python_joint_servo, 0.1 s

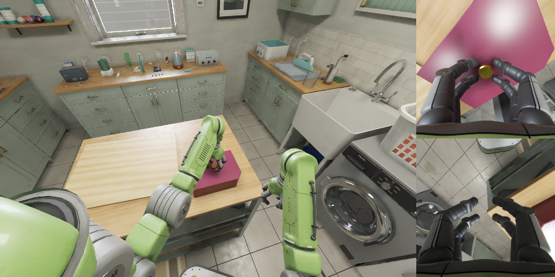R joints -5 -29 80 68 106 163 27, 451 -178 115, 0 0 -100, 9 100 0, 24, tips 18 -20 147, 18 20 147, -18 20 147, -18 -20 146. L joints -10 0 75 31 132 135 -143, 562 99 104, -1 -3 -100, -22 -98 3, 26, tips 18 21 147, 18 -21 147, -18 -21 147, -18 21 147. Torso joints 777. Base. Head 15 45. Camera 130 3 746, 67 19 -71, 26 -97 -1
right.servo_j([-0.095, -0.511, 1.401, 1.180, 1.843, 2.847, 0.470])
right.gripper.move(0.024)
right.move_thumb(0.018, -0.020, 0.147)
right.move_index(0.018, 0.020, 0.147)
right.move_middle(-0.018, 0.020, 0.147)
right.move_ring(-0.018, -0.020, 0.146)
left.servo_j([-0.166, 0.002, 1.311, 0.549, 2.304, 2.351, -2.491])
left.gripper.move(0.026)
left.move_thumb(0.018, 0.021, 0.147)
left.move_index(0.018, -0.021, 0.147)
left.move_middle(-0.018, -0.021, 0.147)
left.move_ring(-0.018, 0.021, 0.147)
torso.move(0.777)
base.move(0.000, 0.000, 0.000)
head.move(0.261, 0.786)

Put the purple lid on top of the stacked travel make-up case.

right.servo_j([-0.094, -0.512, 1.402, 1.181, 1.843, 2.847, 0.470])
right.move_middle(-0.018, 0.021, 0.147)
left.servo_j([-0.164, -0.003, 1.354, 0.531, 2.278, 2.388, -2.519])
left.gripper.move(0.025)
